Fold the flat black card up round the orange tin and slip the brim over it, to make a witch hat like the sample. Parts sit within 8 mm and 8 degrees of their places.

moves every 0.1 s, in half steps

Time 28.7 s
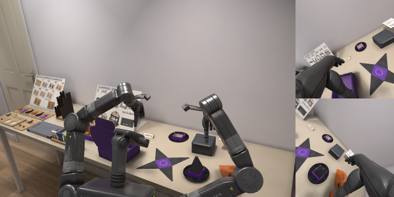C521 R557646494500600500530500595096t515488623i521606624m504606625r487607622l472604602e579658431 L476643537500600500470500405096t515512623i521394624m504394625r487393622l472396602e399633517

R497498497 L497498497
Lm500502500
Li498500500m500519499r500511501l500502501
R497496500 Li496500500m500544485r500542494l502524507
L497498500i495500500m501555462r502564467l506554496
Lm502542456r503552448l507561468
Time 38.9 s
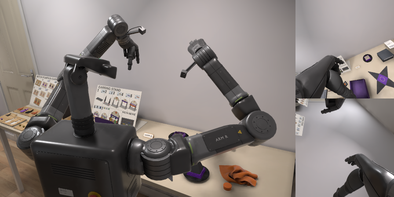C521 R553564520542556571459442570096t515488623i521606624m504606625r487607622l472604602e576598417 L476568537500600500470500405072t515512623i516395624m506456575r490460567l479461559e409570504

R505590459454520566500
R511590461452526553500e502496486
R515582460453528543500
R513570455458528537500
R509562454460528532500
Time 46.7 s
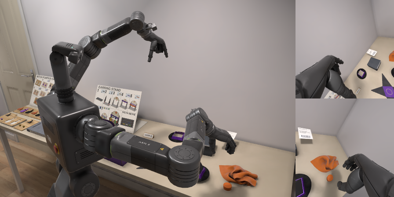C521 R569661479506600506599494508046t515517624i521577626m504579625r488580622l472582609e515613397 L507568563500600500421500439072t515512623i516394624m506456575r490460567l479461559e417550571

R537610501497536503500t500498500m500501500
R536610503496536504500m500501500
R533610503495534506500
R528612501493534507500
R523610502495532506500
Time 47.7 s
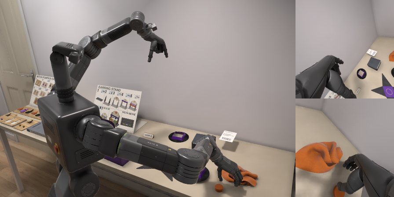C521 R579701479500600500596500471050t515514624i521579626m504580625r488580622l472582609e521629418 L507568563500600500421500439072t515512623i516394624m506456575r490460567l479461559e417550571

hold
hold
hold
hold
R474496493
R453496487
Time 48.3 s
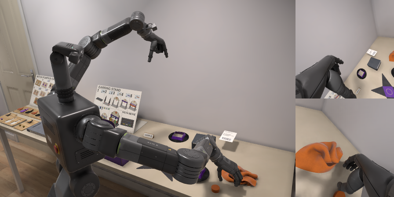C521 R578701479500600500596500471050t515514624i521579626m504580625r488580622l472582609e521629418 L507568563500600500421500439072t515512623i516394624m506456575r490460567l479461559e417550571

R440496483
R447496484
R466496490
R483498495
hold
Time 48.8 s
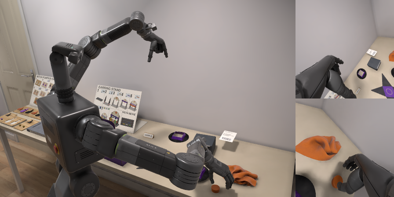C521 R568701476500600500596500471050t515514624i521579626m504580625r488580622l472582609e519629412 L507568563500600500421500439072t515512623i516394624m506456575r490460567l479461559e417550571

hold
hold
hold
R483498501
R470498500
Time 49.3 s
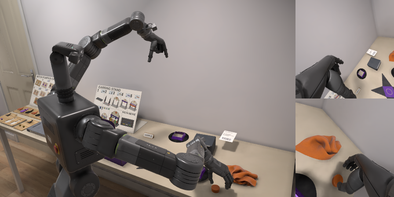C521 R566701476500600500596500471050t515514624i521579626m504580625r488580622l472582609e519629411 L507568563500600500421500439072t515512623i516394624m506456575r490460567l479461559e417550571

R473498500
hold
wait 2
R497498500
R497500500
R493514499
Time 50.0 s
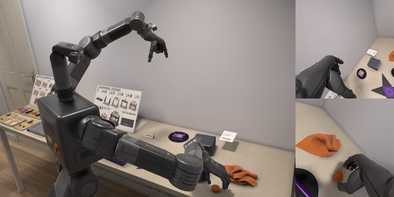C521 R564702476500600500596500471050t515514624i521579626m504580625r488580622l472582609e518629410 L507568563500600500421500439072t515512623i516394624m506456575r490460567l479461559e417550571

R490528496
R491540498e499510507
R496536499
R497522500
R496508502
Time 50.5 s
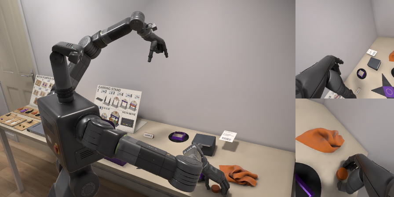C521 R563710475500600500596500471050t515514624i521579626m504580625r488580622l472582609e518632412 L507568563500600500421500439072t515512623i516394624m506456575r490460567l479461559e417550571

R497500500
Rt500503500i500497500m500497500r500497500l500496500
Rt500509500i500491500m500491500r500492500l500491500
Rt500502500i500498500m500498500r500494500l500494500
Rt500506499i500497499m500499499r500494500l500495500
Rt501510498i500495499m500498499r500495500l500496500
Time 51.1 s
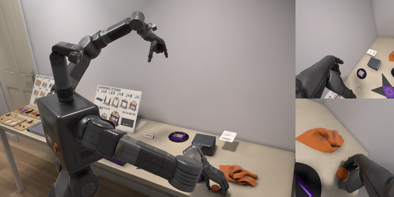C521 R563710475500600500596500471041t515519624i521575625m504575625r488573622l472575609e518632412 L507568563500600500421500439072t515512623i516394624m506456575r490460567l479461559e417550571

Rt501513498i500493499
hold
Rt500508499i500493499m500498500r500498500l500499500
Ri500492499m500498500l500499500
Rt501508499r500498500l500498500
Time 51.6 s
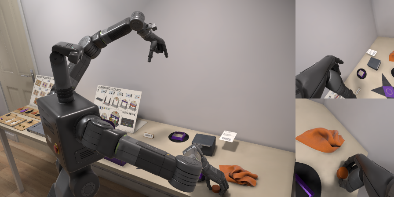C521 R563710475500600500596500471033t515524624i521573625m504571624r488568622l472571609e518632412 L507568563500600500421500439072t515512623i516394624m506456575r490460567l479461559e417550571

Ri499491499m500498500
hold
R496486502t501510498m500498500r500499500l500499500
R492466503501498501500
R475444510506492503500
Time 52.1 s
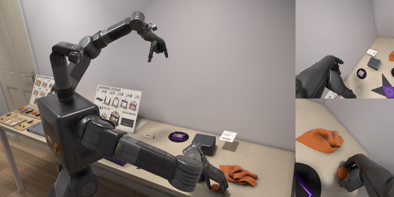C521 R563707475500600500596500471032t515524624i521573626m504570625r488567622l472569609e518631411 L507568563500600500421500439072t515512623i516394624m506456575r490460567l479461559e417550571

R444434520509482505500
R421430531512474508500
R411430538515472511500
R413428548516470512500
R416430554515466513500e501474490
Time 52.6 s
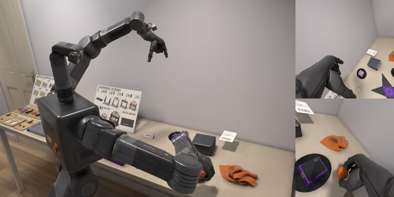C521 R546691483492599509599509490032t515524624i521573626m504570625r488567622l472569609e516625404 L507568563500600500421500439072t515512623i516394624m506456575r490460567l479461559e417550571

R421436563510462512500
R424446572508462510500
R428462586505460507500
R432484595501462501500
R437508602498464496500e526524591
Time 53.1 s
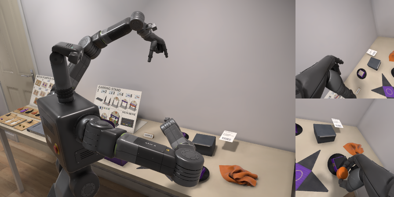C521 R528681501482598511596515523032t515524624i521573626m504570625r488566622l472569609e520624412 L507568563500600500421500439072t515512623i516394624m506456575r490460567l479461559e417550571

R440530602495470490500e522530604
R438544598494474486500
R436556591494480483500
R435560584494484483500
R433566580495486482500e481550610
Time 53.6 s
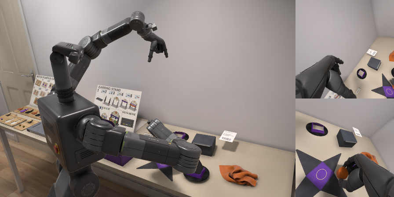C521 R513692524491600503591507542032t515524624i521573626m504570625r488566622l472569609e522634438 L507568563500600500421500439072t515512623i516394624m506456575r490460567l479461559e417550571

R441562565496488483500e478542593
R455556546498492487500
R473540524498496493500
R489518509
R496504502
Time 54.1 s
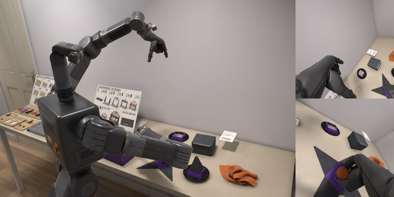C521 R504704534500600500588500547032t515524624i521573626m504570625r488566622l472569609e518642452 L507568564500600500421500439072t515512623i516394624m506456575r490460567l479461559e417550571

Rt502510498i500490498r500499500l500499500
hold
hold
hold
hold
R501498499
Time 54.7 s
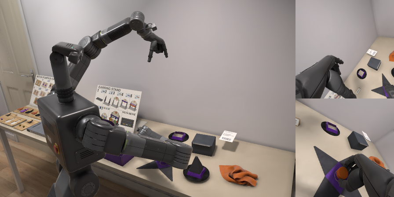C521 R504704534500600500588500547032t515524624i521573626m504570625r488566622l472568609e518642452 L507568563500600500421500439072t515512623i516394624m506456575r490460567l479461559e417550571

hold
hold
hold
R497508497
R498520496
R497528494
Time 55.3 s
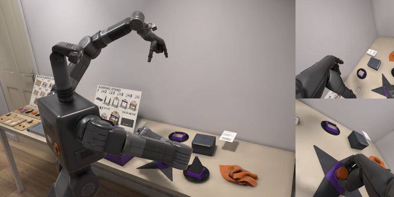C521 R505706534500600500588500547032t515524624i521573626m504570625r488566622l472568609e517643452 L507568563500600500421500439072t515512623i516394624m506456575r490460567l479461559e417550571

R500524497t501508499i500493499
R499516499t500503500i500498500m500499500
Rt500499500i500501500m500501500r500501500l500501500
Rt500499500i500501500m500502500r500502500l500502500
Rt500498500i500502500m500503500r500503500l500503500
Rt500498500i500503500m500503500r500503500l500503500
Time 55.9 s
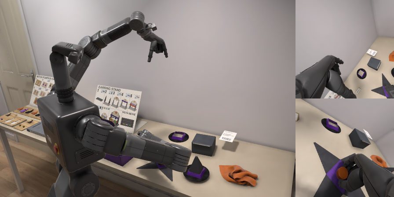C521 R505709533500600500588500547035t515523624i521574626m504571625r488567622l472569609e517645451 L507568563500600500421500439072t515512623i516394624m506456575r490460567l479461559e417550571

Rt500493500i500506500m500506500r500507500l500507500
Rt500492500i500507500r500510500l500510500
Rt500492500
Rt500494500i499504500
hold
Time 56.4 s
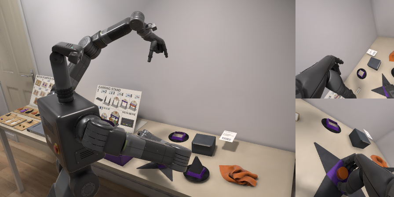C521 R505709533500600500588500547049t515514624i521580626m504577625r488578622l472580609e517645451 L507568563500600500421500439072t515512623i516394624m506456575r490460567l479461559e417550571

Rt500499500
Rt500502500
Rt500503500i501500500
Rt500507500i500497500m500499500
Rt501511499i500495500m500498500
R499490499t501513498i500493499
R499476499t501508499
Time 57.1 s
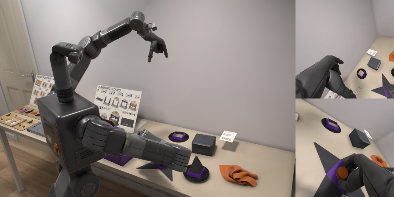C521 R505709533500600500588500547036t516524623i521576625m504575625r488578622l472580609e517645451 L507568563500600500421500439072t515512623i516394624m506456575r490460567l479461559e417550571

R499462501t499493501i500501500m500502500l501500500
R499458501t499490501e509478505
R497468500t499490501i500503501
Rt500496500i500501500
R499496499t501500500
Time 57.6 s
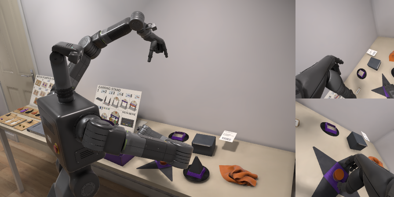C521 R505702533500600500588500547048t515515624i521578625m504578625r488578622l473580609e518641452 L507568563500600500421500439072t515512623i516394624m506456575r490460567l479461559e417550571

Rt500501500
Rt501502500i500501500
Rt521512500i501515500m500508502r500502500
Rt545533490i503536493m500523503r499512501l498506499
Rt552554474i504552481m500555492r498533498l495515496
Rt531566458i504545477m501559483r496550487l490531486
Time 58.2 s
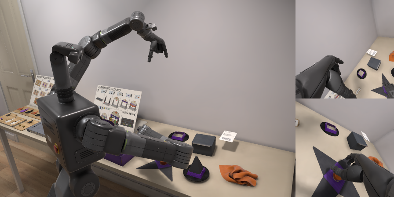C521 R505702533500600500588500547050t568554610i524622615m504617625r486601622l469591607e518641452 L507568563500600500421500439072t515512623i516394624m506456575r490460567l479461559e417550571

Rt496561457i503527482m501544480r496551476l491530484
Rt484538472i502511491m501518487l493525482
Rt488514491i501506494m500509492r499510493l498508493
Rt496499503i501498502m500491506r500495504l499502498
Rt495490512i502488511m500439519r502464519l501486510
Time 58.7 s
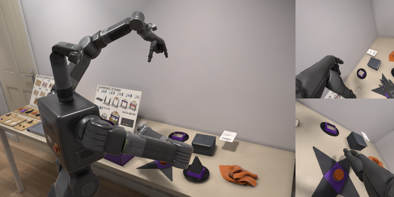C521 R505702533500600500588500547025t558600578i527639602m505642612r483636606l461618591e518641452 L507568563500600500421500439072t515512623i516394624m506456575r490460567l479461559e417550571

Rt487484516i502475519m501397491r505415505l507450514
Rt478480514i502479515m501409449r507405462l515423487
Rt481485510r505437439l515435459
Rt487492503i500490504l512471454
Rt495497501l504496475
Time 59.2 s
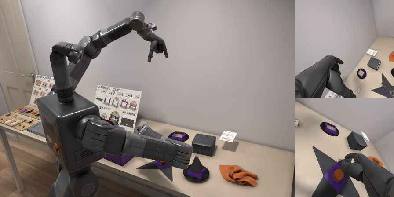C521 R505702533500600500588500547000t533579595i529613620m506539569r490537561l478537561e518641452 L507568563500600500421500439072t515512623i516394624m506456575r490460567l479461559e417550571

Rt498499499m500501494r500500498
R496496496500496500500t500499500r500500499l500500498
R494494486501486501500t500499500l501500498
R492490473502476504500
R488488457500468506500l500500498
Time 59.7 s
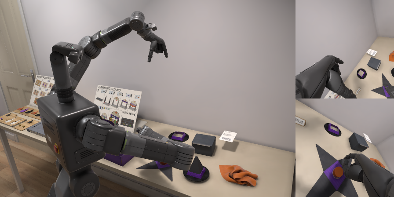C521 R504701530498600500583501556000t533578595i529610621m506540564r490537559l478537556e519640447 L507568564500600500421500439072t515512623i516394624m506456575r490460567l479461559e417550571

R485486446502462507500
R483488439502460507500
R482492440500460506500l500501499
R480498441499460504500e504466428
R480504444499460501500
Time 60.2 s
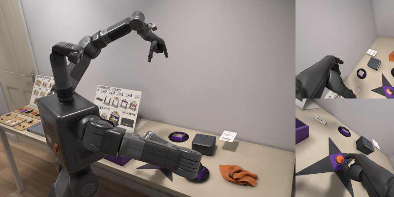C521 R500700517494600500562504578000t533578595i529610621m506540564r490537559l478538555e522633428 L507568563500600500421500439072t515512623i516394624m506456575r490460567l479461559e417550571

R479510443501460499500
R476516440501462496500
R474522436502462491500
R476526443502466491500
R483528463503476494500
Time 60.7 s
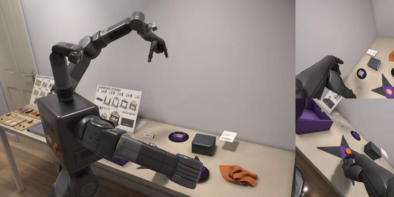C521 R495705502500600500533500595000t533578595i529610621m506540564r490537559l478538555e519630412 L507568563500600500420500439072t515512623i516394624m506456575r490460567l479461559e417550571

R492526485
R497518497500496500500
hold
hold
hold
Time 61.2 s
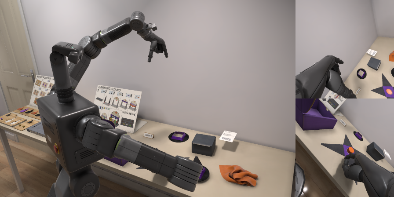C521 R495708501500600500529500596000t533578595i529610621m506540564r490537559l478538555e518631410 L507568563500600500421500439072t515512623i516394624m506456575r490460567l479461559e417550571

R499504504
R498514509
R498520509
R497520506
R499512501
